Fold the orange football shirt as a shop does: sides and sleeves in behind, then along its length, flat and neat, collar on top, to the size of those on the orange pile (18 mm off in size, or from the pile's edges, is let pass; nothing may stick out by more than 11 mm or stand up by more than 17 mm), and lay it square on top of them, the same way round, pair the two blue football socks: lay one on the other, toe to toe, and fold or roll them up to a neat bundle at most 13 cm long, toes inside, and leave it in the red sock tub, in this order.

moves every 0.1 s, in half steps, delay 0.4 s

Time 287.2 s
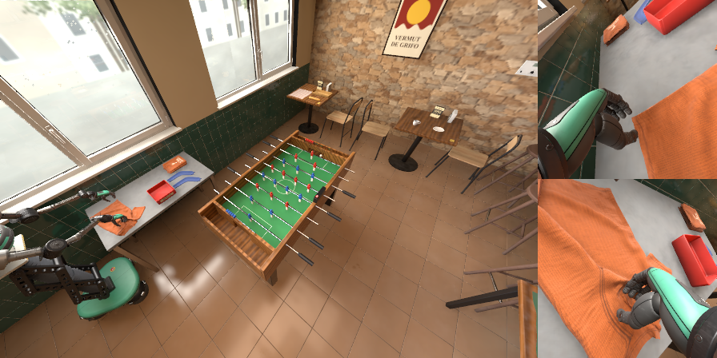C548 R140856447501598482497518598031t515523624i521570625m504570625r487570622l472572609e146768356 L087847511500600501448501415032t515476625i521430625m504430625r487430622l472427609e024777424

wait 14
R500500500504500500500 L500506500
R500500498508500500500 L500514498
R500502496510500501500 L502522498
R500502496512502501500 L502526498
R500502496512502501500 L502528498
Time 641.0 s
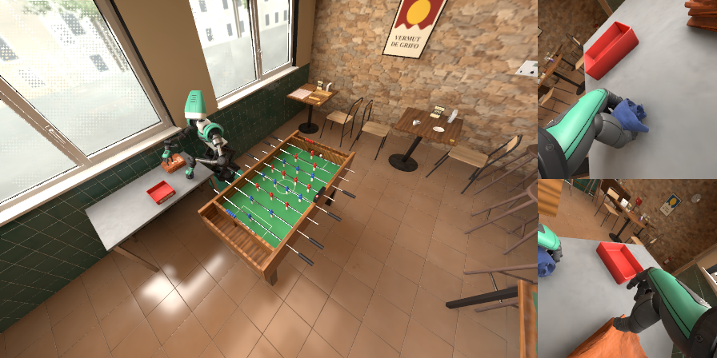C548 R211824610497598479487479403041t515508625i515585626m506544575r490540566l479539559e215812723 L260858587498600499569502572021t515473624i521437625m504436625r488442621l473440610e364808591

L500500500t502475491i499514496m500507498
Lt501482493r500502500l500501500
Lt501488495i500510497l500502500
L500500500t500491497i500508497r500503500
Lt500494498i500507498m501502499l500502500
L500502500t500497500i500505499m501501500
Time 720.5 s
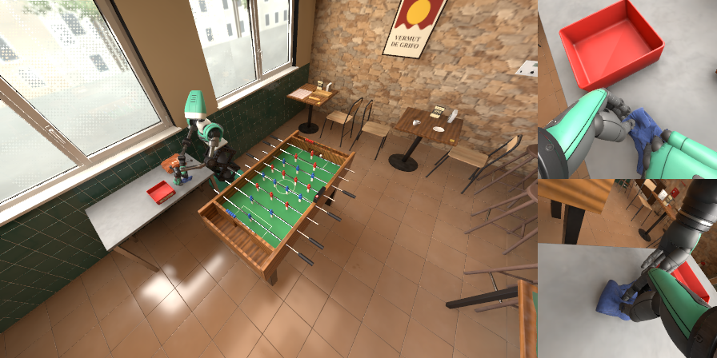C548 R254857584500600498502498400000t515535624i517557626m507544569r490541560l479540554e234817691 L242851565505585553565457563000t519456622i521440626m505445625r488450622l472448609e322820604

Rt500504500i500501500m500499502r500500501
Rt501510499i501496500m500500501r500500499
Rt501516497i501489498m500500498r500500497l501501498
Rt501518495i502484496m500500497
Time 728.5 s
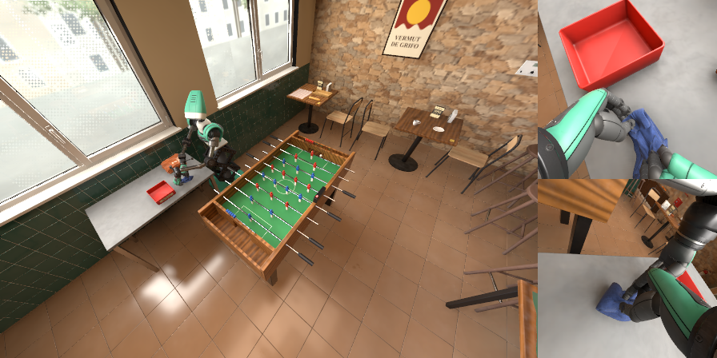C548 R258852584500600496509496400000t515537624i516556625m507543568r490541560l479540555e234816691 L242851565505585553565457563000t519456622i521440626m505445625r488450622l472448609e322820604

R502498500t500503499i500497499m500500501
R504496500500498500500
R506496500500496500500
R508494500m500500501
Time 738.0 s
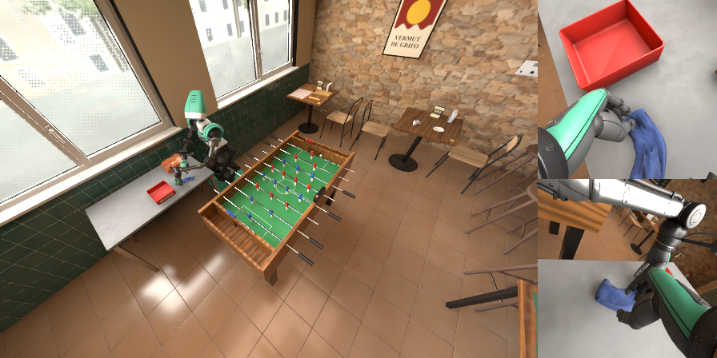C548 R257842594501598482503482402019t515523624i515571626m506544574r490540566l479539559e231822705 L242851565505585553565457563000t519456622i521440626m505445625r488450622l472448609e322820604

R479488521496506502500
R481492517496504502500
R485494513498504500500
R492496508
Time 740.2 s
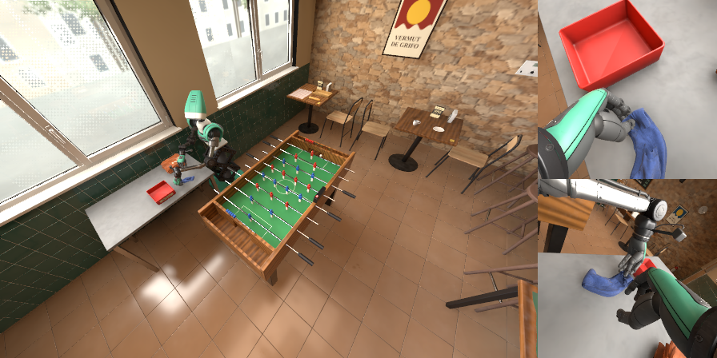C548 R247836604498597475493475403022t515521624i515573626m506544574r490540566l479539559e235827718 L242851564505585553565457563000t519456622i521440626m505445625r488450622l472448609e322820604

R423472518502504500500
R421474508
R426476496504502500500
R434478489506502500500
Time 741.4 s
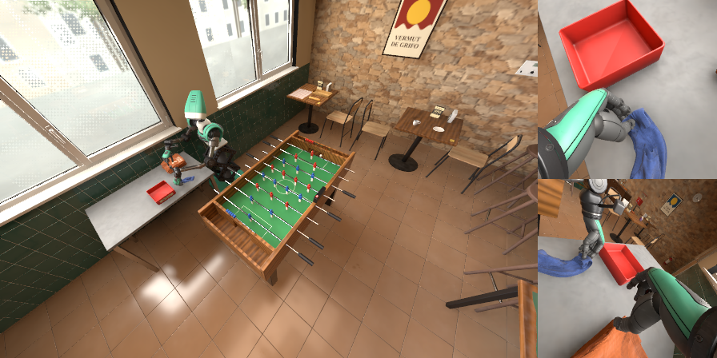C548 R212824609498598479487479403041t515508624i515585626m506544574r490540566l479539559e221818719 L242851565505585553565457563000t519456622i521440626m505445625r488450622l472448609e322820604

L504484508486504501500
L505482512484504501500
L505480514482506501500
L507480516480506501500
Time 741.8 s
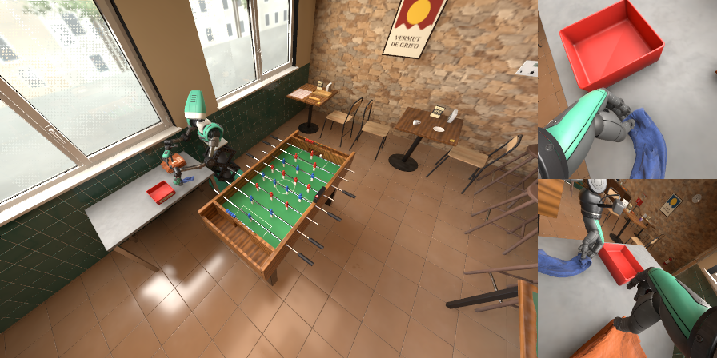C548 R211824609497598479487479403041t515508624i515585626m506544574r490540566l479539559e221818719 L242850565505586551565458564000t519456622i521440626m505445625r488450622l472448609e323821604

L507480516478508503500
L511484517478508503500
L513484519478514505500
L515486521480518507500
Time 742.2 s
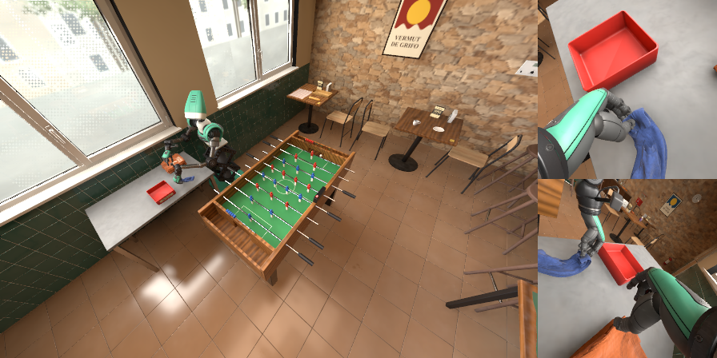C548 R212824609497598479487479403041t515508624i515585626m506544574r490540566l479539559e221818719 L243846567506592539568468566000t519456622i521440626m505445625r488450622l472448609e327823606

L517488521482522507500
L519490523482522507500
L521492523482522507500
L523496523484522507500
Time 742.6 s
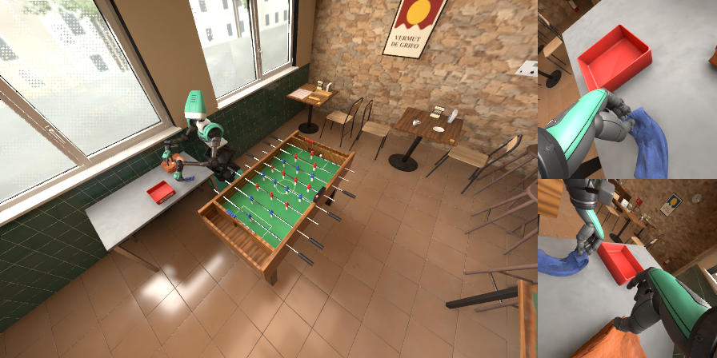C548 R211824609497598479487479403041t515508624i515585626m506544574r490540566l479539559e221818719 L245843570505597522574481565000t519456622i521440626m505445625r488450622l472448609e334825608

L525502519488524507500
L527506517492526508500
L529512518494526506500r500501500
L527516513494526504500
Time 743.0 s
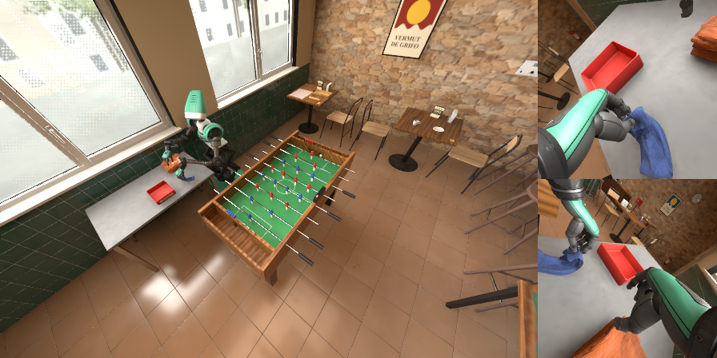C548 R211824609497598479487479403041t515508624i515585626m506544574r490540566l479539559e221818719 L250841574502600508584494554000t519456622i521439627m505445625r488450622l472448609e344827610

L523516511496522504500
L520516509498518504500
L516518505500514502500
L512518503502512500500
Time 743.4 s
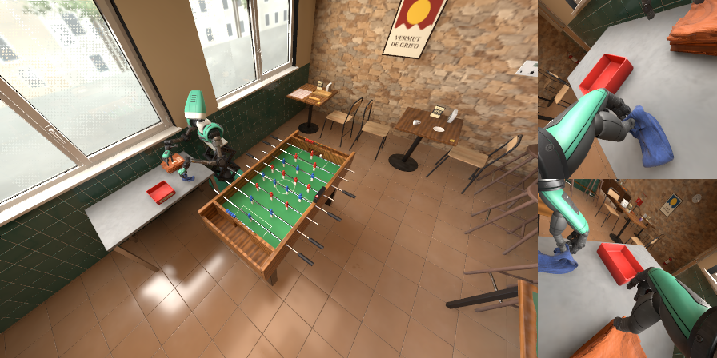C548 R212824609497598479487479403041t515508624i515585626m506544574r490540566l479539559e221818719 L255843577499600501592501540000t519455622i521439627m505445625r488450622l472448609e352827611

L508516502500510500500
L506514502500506500500
hold
L502502500500502500500
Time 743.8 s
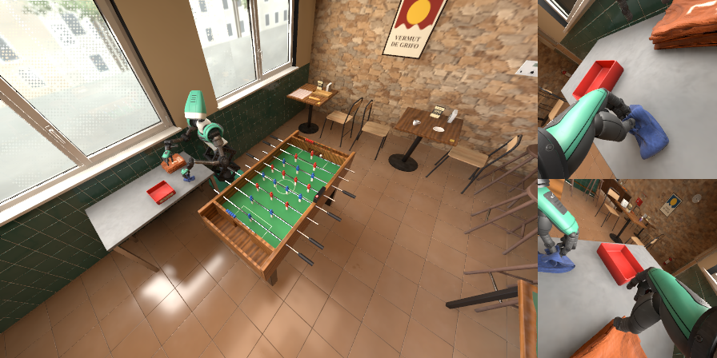C548 R212824609497598479487479403041t515508624i515585626m506544574r490540566l479539559e221818719 L259847579496600499596504526000t520455622i521439627m505446625r488451622l472448609e360826612

hold
hold
hold
L500500500500496500500
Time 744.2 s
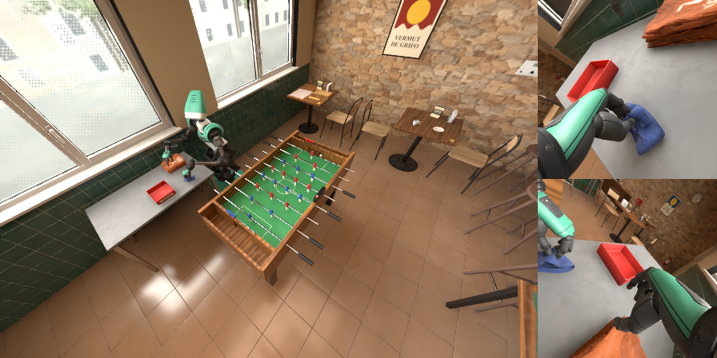C548 R212824609497598479487479403041t515508624i515585626m506544574r490540566l479539559e221818719 L260850579496600499598504522000t520455622i521439627m505446625r488451622l472448609e362826612

L502502502500492500500
L504506504500488500500
L504508504500486500500
L504510504500486498500
L504510502500486498500
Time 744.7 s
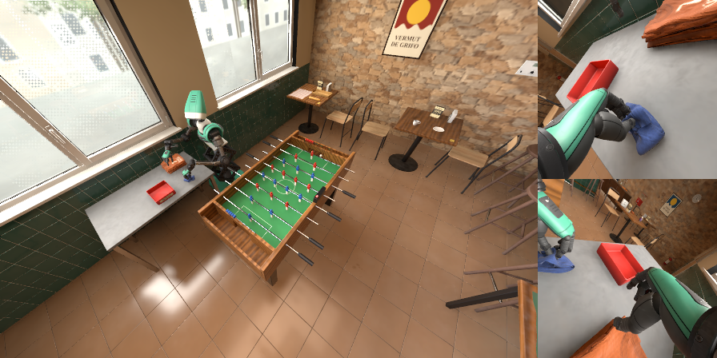C548 R212824609497598479487479403041t515508624i515585626m506544574r490540566l479539559e221818719 L260850579496600499597504523000t520455622i521439627m505446625r488451622l472448609e362826613

L502510502500488500500
L502508502500490500500
L502506502
hold
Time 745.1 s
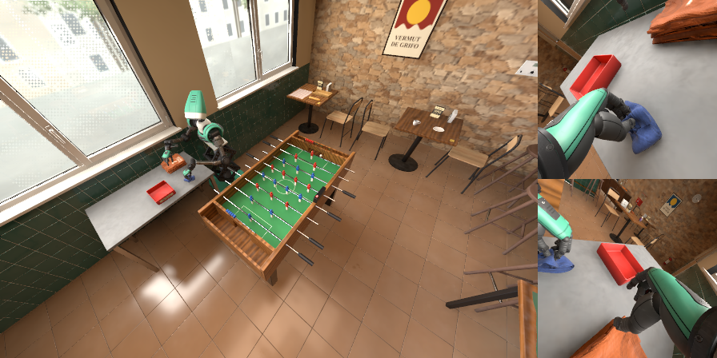C548 R212824609497598479487479403041t515508624i515585626m506544574r490540566l479539559e221818719 L261852580497600499594503533000t520455622i521439627m505446625r488451622l472448609e362828616

L500500500
hold
hold
Lt500475486i499523490m500508496r499497500l500498501
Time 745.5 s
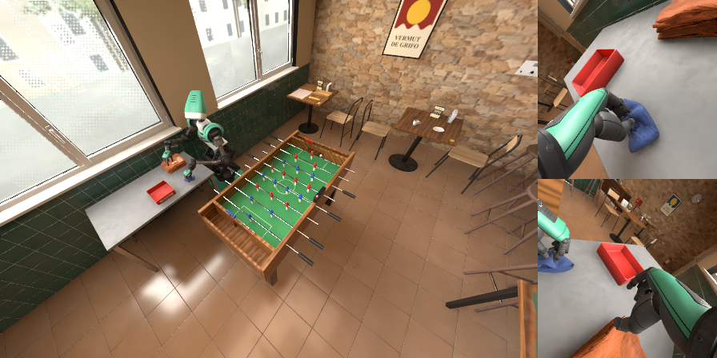C548 R212824609497598479487479403041t515508624i515585626m506544574r490540566l479539559e221818719 L261853580497600499592503538000t520455622i521439627m505446625r488451622l472448609e362828618

L500498500t497494497i500509496m499498499r499489500l498491501
Lt495514502i499496498m499488500r500485501l500487500
Lt494520503i498493499m499486501r500483500l500485500
Lt495522502i498492499m500487500r501491499l501491499
Lt498514501i499494500m500494500r500495499l501493500
Lt500504500i500498500m500499500r500498500
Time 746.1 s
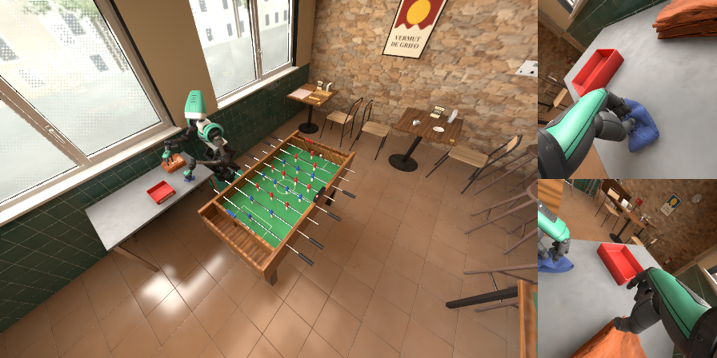C548 R212824609497598479487479403041t515508624i515585626m506544574r490540566l479539559e221818719 L261853580497600499592503538000t520456622i523439626m504444625r487445622l471443610e362828617

Lt500499500
Lt501495500i500499500m500499500r500502500l500502500
L500498500t501492499i500502500m500500499r500503500l500504500
L500496500t501488498i500504499m500501499r500503500
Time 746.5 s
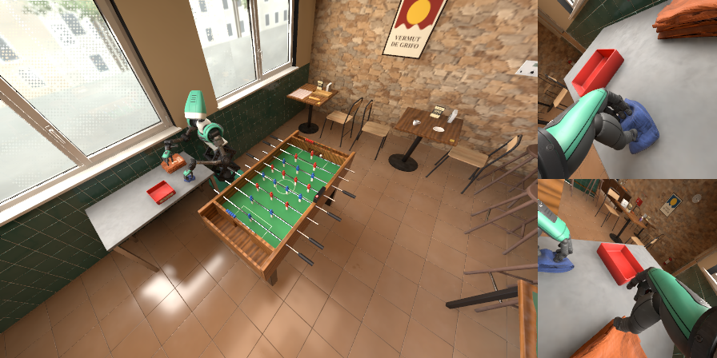C548 R212824609497598479487479403041t515508624i515585626m506544574r490540566l479539559e221818719 L261853580497600499592503538031t514477624i521431625m504430625r488432621l472430609e362828617

L500494500m500502499
L500494500m500502500r500502500
Lt500499500l500501500
L502496500t499503501i500499501r500502500
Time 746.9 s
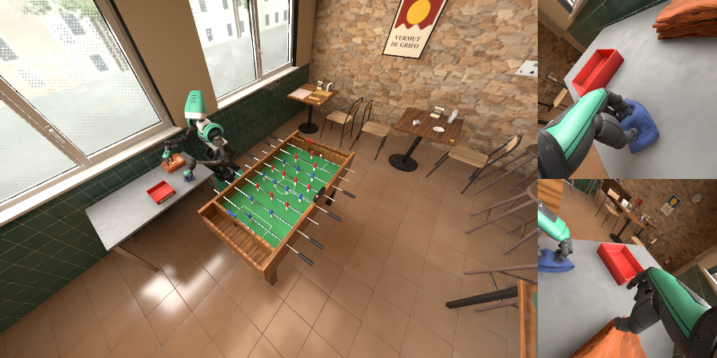C548 R212824609497598479487479403041t515508624i515585626m506544574r490540566l479539559e221818719 L261853580497600499592503538023t516470623i521433625m504431624r487434622l472432610e362828617

L502496500l500502500
L500496500t499504501r500501500
Lm500500501r500501500
Lr500501500l500501500
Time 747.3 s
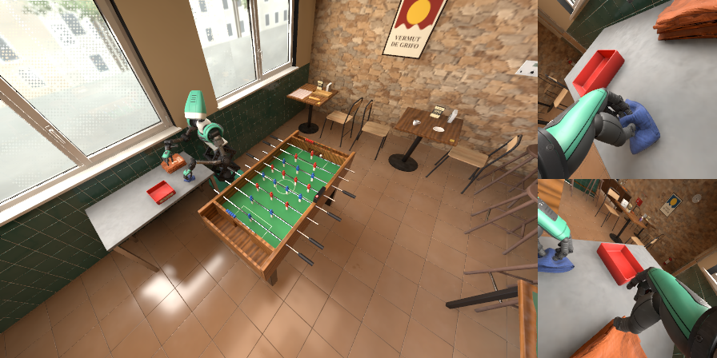C548 R212824609497598479487479403041t515508624i515585626m506544574r490540566l479539559e221818719 L261852580497600499592503538016t516465623i521435624m504433624r488436622l472434610e362828617

Lt500502501
Lr500501500
hold
Lm500501500r500501500l500501500
Lt500502500i500498500m500499500r500499501l500499500
L500498500500498502500t500515502i500486503m500486502r499484503l499488501
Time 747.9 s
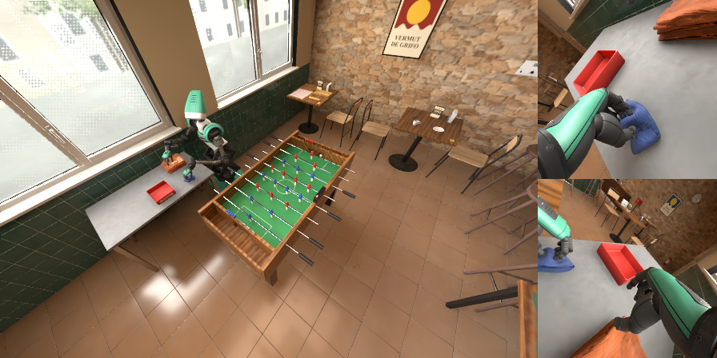C548 R212824609497598479487479403041t515508624i515585626m506544574r490540566l479539559e221818719 L261851580497600499592503538022t515470624i521434625m504433625r488438622l472436610e362828617

L500496500t500533501i500473502m500474502r500469502l499469497
L500496500500498500500t500538498i500464498m500470501r500461499l499468495
L500496500500496500500t500528496m500477499l501477494
L500496500t500514497m500484498r500483497l502489495
L500496500500496500500l501494497
L500494500500496500500l500496498
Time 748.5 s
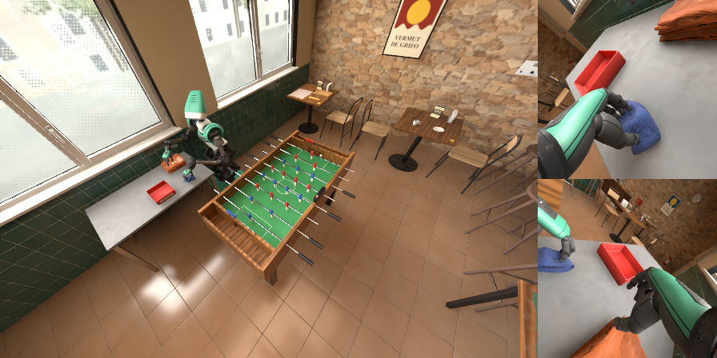C548 R212824609497598479487479403041t515508624i515585626m506544574r490540566l479539559e221818719 L261851580497600499592504539074t515498626i521408627m504410628r487410624l471410608e362828617

L498494500500496500500l499496498
L498494498500494500500l500498499
L498494498500494500500
L500494500500496500500
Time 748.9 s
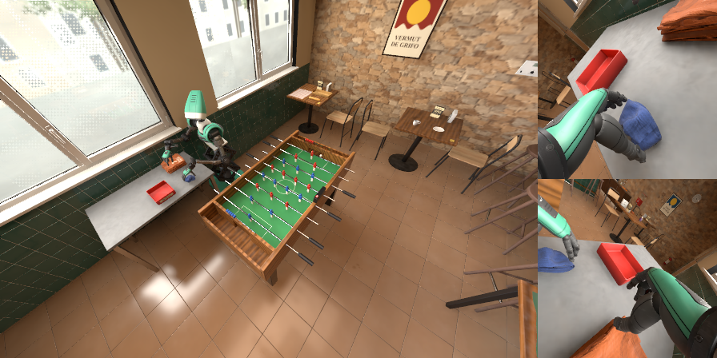C548 R212824609497598479487479403041t515508624i515585626m506544574r490540566l479539559e221818719 L261850580496600499591504542096t515512623i521394624m504394626r487393622l472397603e362828618

L500494500500496500500
L500494498500494498500
L498494498500494498500
L498494500500494500500
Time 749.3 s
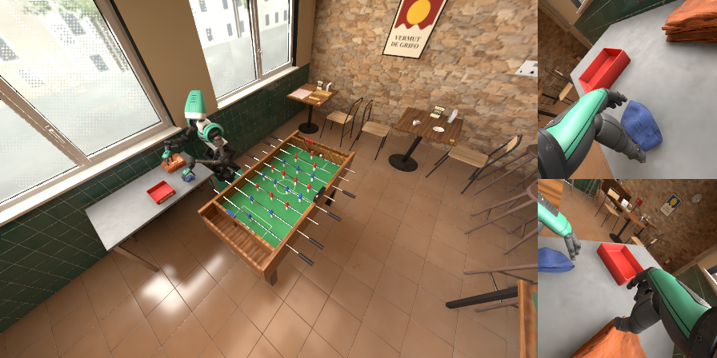C548 R212824609497598479487479403041t515508624i515585626m506544574r490540566l479539559e221818719 L261849579496600499589504545096t515512623i521394624m504394626r487393621l472395602e361829618

L498494500500494500500
L500494500
L500494498500496500500
L500494498500494500500
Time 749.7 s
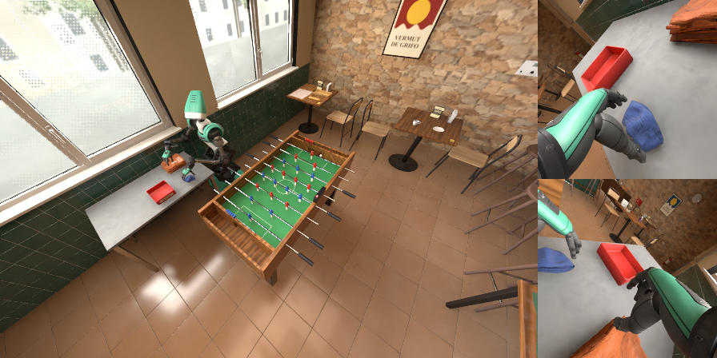C548 R211824609497598479487479403041t515508624i515585626m506544574r490540566l479539559e221818719 L261848579497600499587503549096t515512623i521394624m504394626r487393621l472395602e359829618

L498494500
L498494500500496498500
L500496500
L500496500500496500500
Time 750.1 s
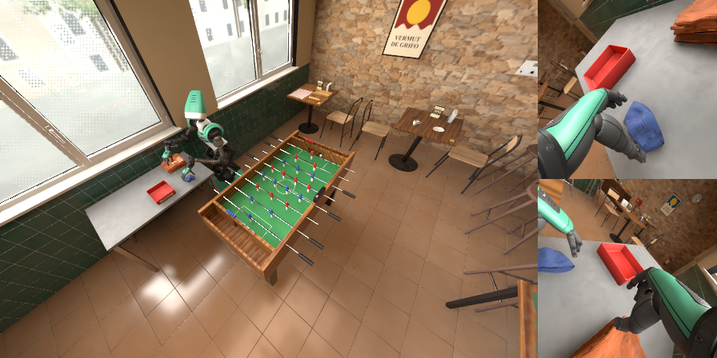C548 R212824609497598479487479403041t515508624i515585626m506544574r490540566l479539559e221818719 L261847579497600499585503552096t515512623i521394624m504394626r487393621l472395602e358830618

L500496500500496500500
L500496500
L500496500500498500500
L500496500
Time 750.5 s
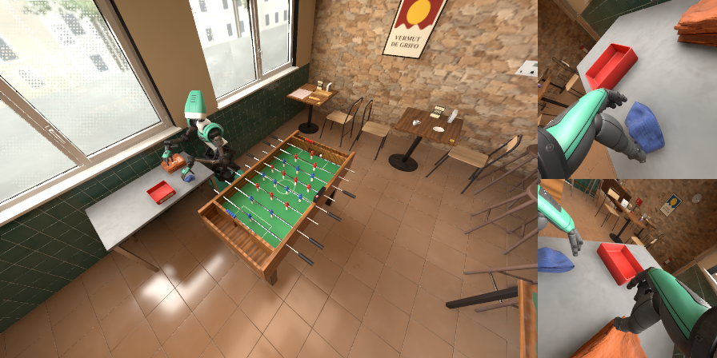C548 R211824609497598479487479403041t515508624i515585626m506544574r490540566l479539559e221818719 L260846579498600499584502554096t515512623i521394624m504394626r487393621l472395602e357830618

L500496500500498500500
hold
hold
L500504498
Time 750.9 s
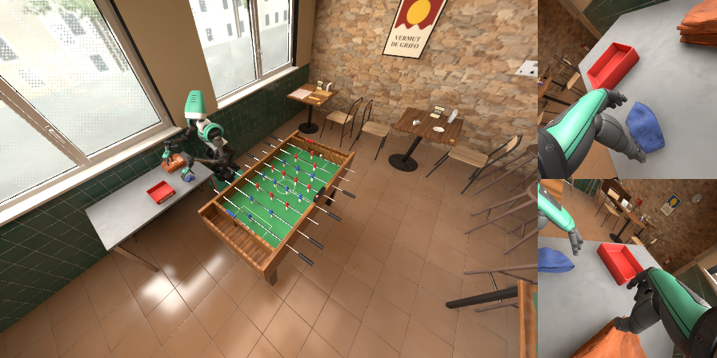C548 R212824609497598479487479403041t515508624i515585626m506544574r490540566l479539559e221818719 L260845579498600499583502556096t515512623i521394624m504394626r487393621l472395602e357830618

L500508496
L500514494500498500500
L500518492
L500520494500498498500
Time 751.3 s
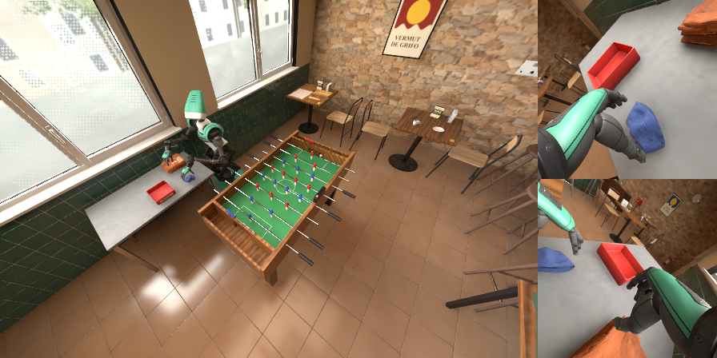C548 R212824609497598479487479403041t515508624i515585626m506544574r490540566l479539559e221818719 L260845579498600499583502556096t515512623i521394624m504394626r487393621l472395602e356830618

L500522496
L500522498
L500522500
L500520500
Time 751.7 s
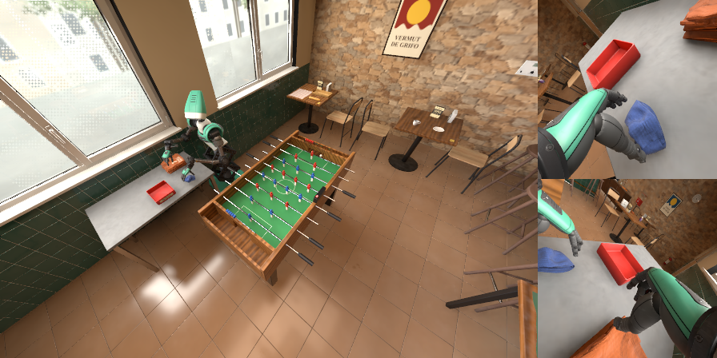C548 R212824609497598479487479403041t515508624i515585626m506544574r490540566l479539559e221818719 L260849577499600499582502557096t515512623i521394624m504394626r487393621l472395602e357830619

L500520500
L500516500
L500512500
L500506500
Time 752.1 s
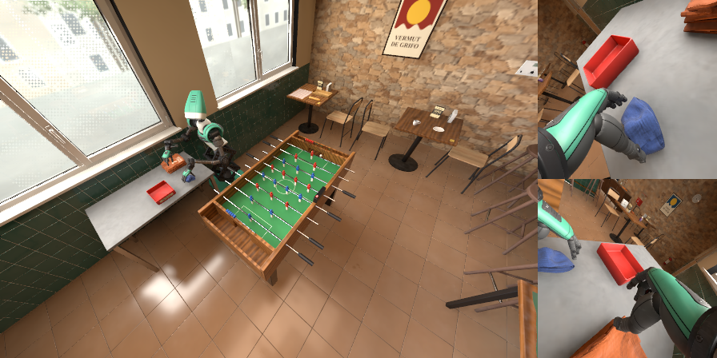C548 R212824609497598479487479403041t515508624i515585626m506544574r490540566l479539559e221818719 L260853577499600499582501557096t515512623i521394624m504394626r487393621l472395602e357830620

L500502500
hold
hold
hold
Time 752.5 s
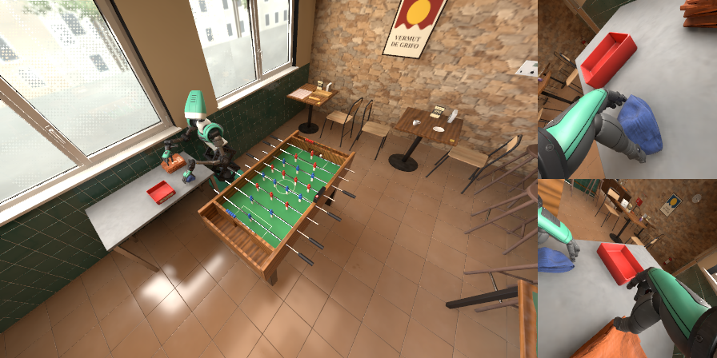C548 R212824609497598479487479403041t515508624i515585626m506544574r490540566l479539559e221818719 L260856577499600499582501558096t515512623i521394624m504394626r487393621l472395602e358830621

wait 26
L500502500
hold
hold
hold
L500502500
hold
L502502502
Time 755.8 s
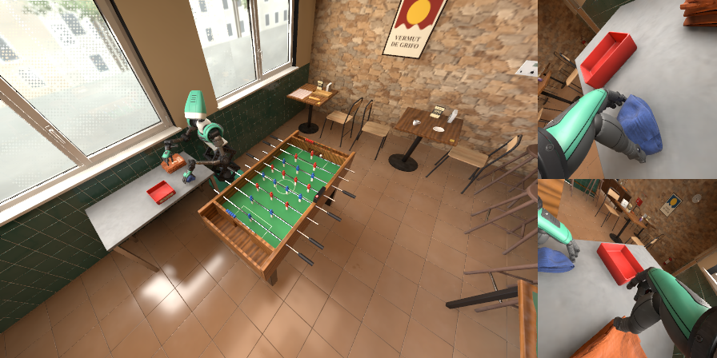C548 R212824609497598479487479403041t515508624i515585626m506544574r490540566l479539559e221818719 L260857577499600499582502557096t515512623i521394624m504394626r487393621l472395602e358831621

hold
L500500500
hold
hold
Lt500498500i500506501m500502499r500503500l500502501
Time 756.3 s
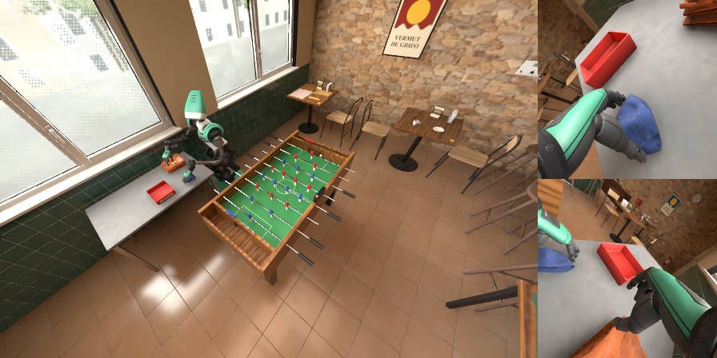C548 R212824609497598479487479403041t515508624i515585626m506544574r490540566l479539559e221818719 L260857577499600499582502558096t515512623i521394624m504394626r487393621l472395602e358831621

Lt500493501i500512501m500507499r500508500l500506503
L500500500t500488501i500515501m500511500r500512500l500508504
L500502500t500485501i500513500m500513500r500512500
Lt500487500i500512500m500513500r500512500l500504502
L500502500t500488500i500512500m500512500r500512500l500506503
L500502500t500487500i500512500m500512500r500512500l500511503
Lt500487500i500512500m500512500r500512500l501516502
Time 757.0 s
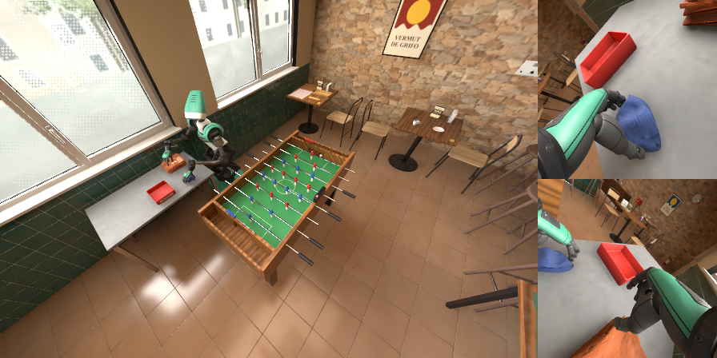C548 R212824609497598479487479403041t515508624i515585626m506544574r490540566l479539559e221818719 L260857577499600499582502557083t515503624i521408625m504402625r487403622l472402605e358831621

Lt500489500i500512500m500512500r500512500l501514501
L500502500t500490500i500512500m500512500r500512500l500511500
Lt500491500i500505500m500512500r500512500l500512500
L502502502t500491500i500505500m500505500r500505500l500511500
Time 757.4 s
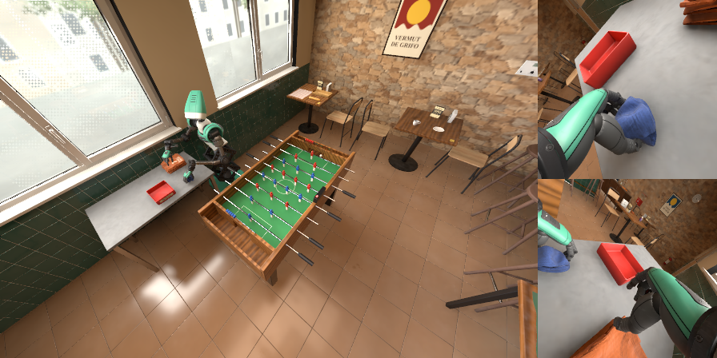C548 R212824609497598479487479403041t515508624i515585626m506544574r490540566l479539559e221818719 L260858577499600499582502557053t515488624i521422625m504418625r487418622l472412609e358831621

Lt500497500m500505500r500504500l500504500
L500502500t501496500l500503500
Lt501495499i500504499r500505500l500504500
Lt502480494i499511497m500505498r500507500l500507500
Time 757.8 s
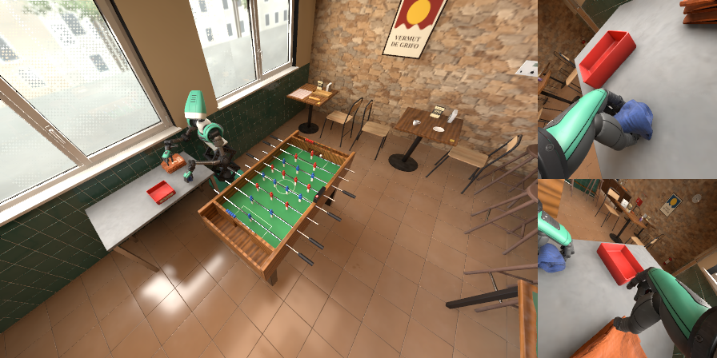C548 R212824609497598479487479403041t515508624i515585626m506544574r490540566l479539559e221818719 L260858577499600499582502557029t515477625i521433626m504433625r487432622l472428609e358831621

Lt503470489i499517494m501508497l500507500
L500500500t502479493i499512496m501506498
Lt501489497i500508498m500503499r500502500
Lt501493499i500506499m500502500r500502500l500501500
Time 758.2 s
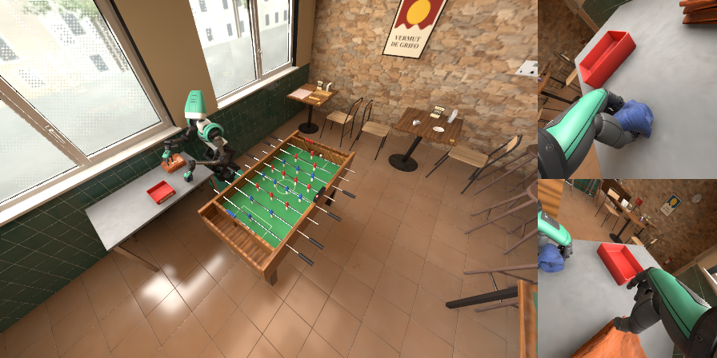C548 R212824609497598479487479403041t515508624i515585626m506544574r490540566l479539559e221818719 L260858577499600499582501557023t515473624i521436625m504435625r487436622l472434609e358831621

L500500500t501496499i500505499l500501500
Lt500498500i500505499r500502500l500502500
L500502500t500498500i500504499m500502500r500502500l500502500
Lt500499500i500503499
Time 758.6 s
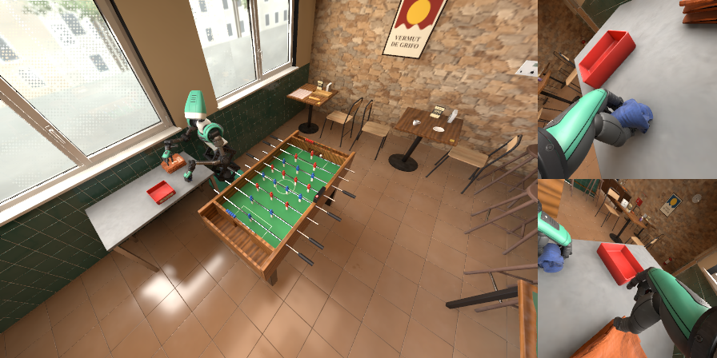C548 R212824609497598479487479403041t515508624i515585626m506544574r490540566l479539559e221818719 L260858577499600499582502557012t516466623i521439625m504438625r487442622l472440609e359831621

Lt500499500i500502500
Lr500501500l500501500
Lt499500500m500501500
Lr500501500
L500500500t500499500
Lt500499500
hold
L500502500r500501500
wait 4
L502500500
hold
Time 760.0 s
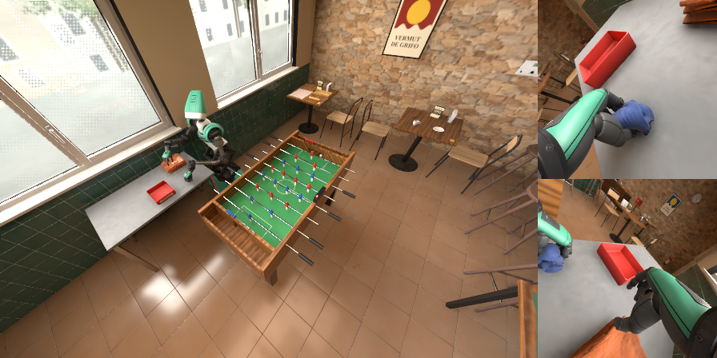C548 R212824609497598479487479403041t515508624i515585626m506544574r490540566l479539559e221818719 L260858577499600499582501557016t515470624i521439626m504438626r487445622l472443609e358831621

hold
hold
L500502500
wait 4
Li500501500r500497500l500498500
Li500500499r500494500l500495500
Li500499500r500493500l500494500
L500498500t500498500
L500494500t500497500
L498490500
L498486502500498502500t500496500i499502500
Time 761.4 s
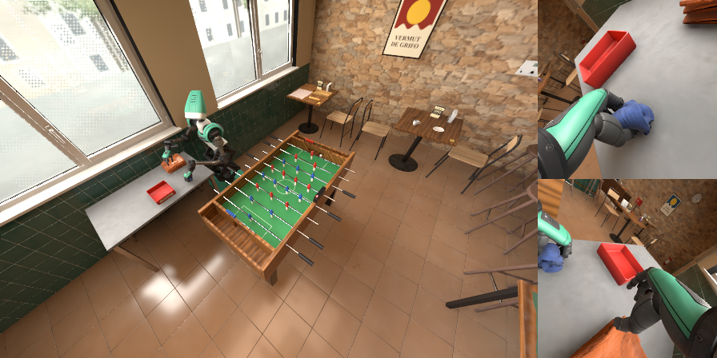C548 R212824609497598479487479403041t515508624i515585626m506544574r490540566l479539559e221818719 L260858577499600499582502557016t515470624i521438625m504438626r487440622l472439609e359831621

L498482502i499502499
L498480500
L498478500498498502500i500503499
L498478500m500501499
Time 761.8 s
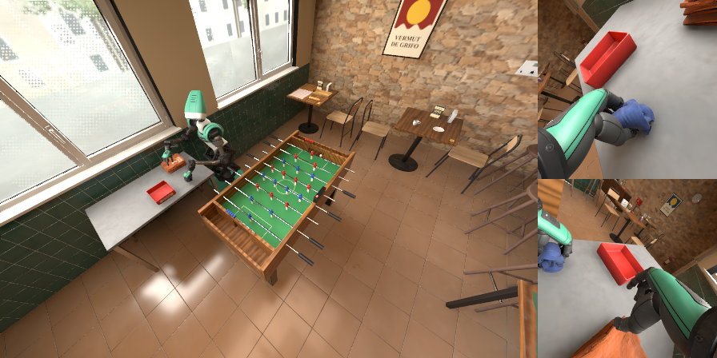C548 R212824609497598479487479403041t515508624i515585626m506544574r490540566l479539559e221818719 L260856577499600499582502558016t515469625i521437626m504438626r487438622l472437609e358831621

L496480502500496502500t499497499i500503499
L494482502i500503499
L494484502498498502500
L496486500t500496498
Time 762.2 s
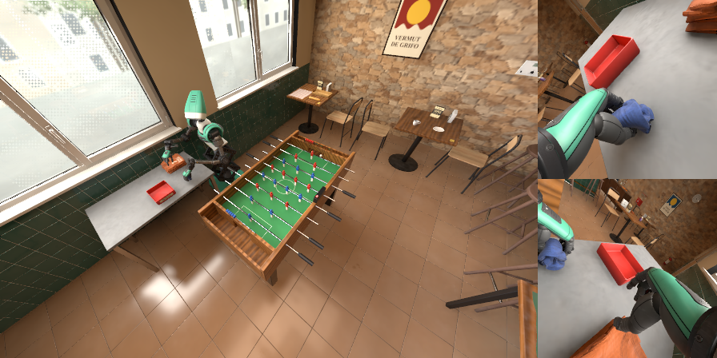C548 R212824609497598479487479403041t515508624i515585626m506544574r490540566l479539559e221818719 L260852577498600498581503559015t515468625i521438626m504438626r487438622l472437609e357831620

L498490500
L498496500
hold
Lt501498500r500501500
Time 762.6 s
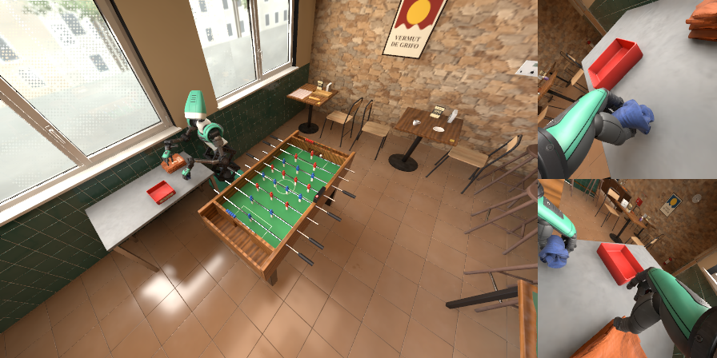C548 R211824609497598479487479403041t515508624i515585626m506544574r490540566l479539559e221818719 L259849577496600497580505560015t514468625i521438625m504438625r487438622l472437609e356831620

Lt501496499r500506500l500505500
L498496500500498500500t501492498i500505499m500502499
L494486500t501490497
L488478499498498502500t501491498
L484472497498496502500t501493498
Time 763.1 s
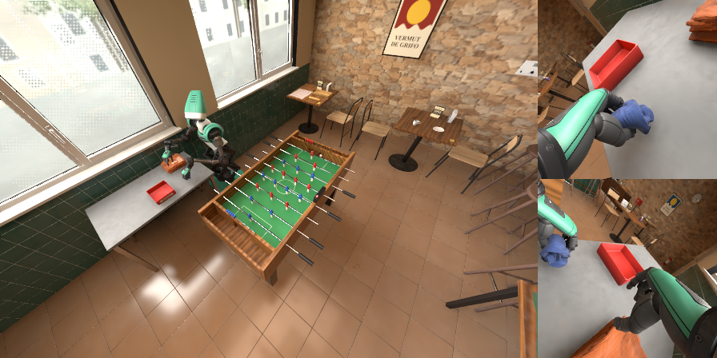C548 R212824609497598479487479403041t515508624i515585626m506544574r490540566l479539559e221818719 L258848577496600497580505560015t515468624i521438625m504438625r487439622l472437609e355831620

L482470495498496502500
L480468493498494504500t501495499i500504499
L477470489498494504500t501496499i500503499m500502500
L473474485498496502500
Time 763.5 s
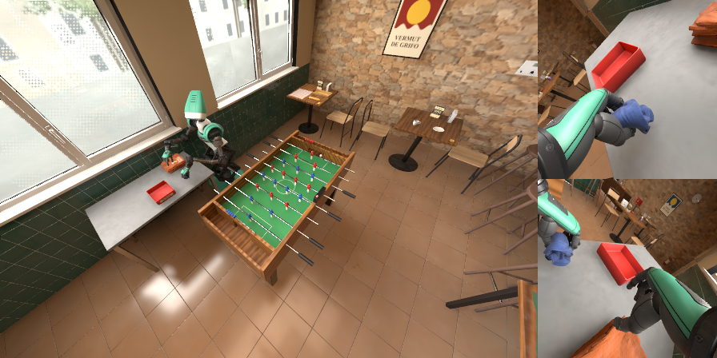C548 R212824609497598479487479403041t515508624i515585626m506544574r490540566l479539559e221818719 L256844577495600496578506562012t515466624i521439626m504438625r487443622l472442609e352831619

L469476480498496502500t500496499l501501500
L465476476498494504500t500497499
L461478470498494504500t500498500i500502500m500501500
L458480466498494502500
